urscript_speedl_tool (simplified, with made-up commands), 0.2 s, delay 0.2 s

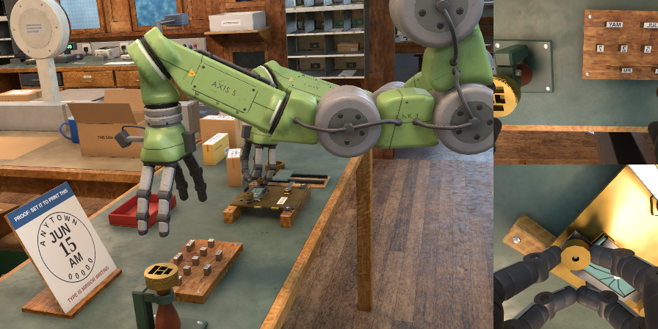R -11 472 1365, -20 98 -9, 41 0 -91, 18, tips 19 -17 147, 18 18 146, -18 6 142, -18 -7 143. L -146 350 879, 0 100 0, 33 0 94, 126, tips 18 74 147, 18 -74 147, -18 -74 147, -18 74 147. Base. Camera 535, -2 30 95, 100 7 0

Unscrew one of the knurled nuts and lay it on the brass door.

right: speedl(in_tool([0.007, 0.033, -0.002, -0.49, 0.00, -2.17]), a=5)
right: rq_move(248)
right: set_thumb([0.000, 0.000, 0.000])
right: set_index([0.000, 0.006, 0.000])
right: set_middle([0.000, 0.000, 0.000])
right: set_ring([0.000, 0.000, 0.000])
left: speedl(in_tool([0.000, 0.000, 0.000, 0.00, 0.00, 0.00]), a=5)
left: rq_move(0)
left: set_thumb([0.000, 0.000, 0.000])
left: set_index([0.000, 0.000, 0.000])
left: set_middle([0.000, 0.000, 0.000])
left: set_ring([0.000, 0.000, 0.000])
set_base([0.000, 0.000, 0.00])
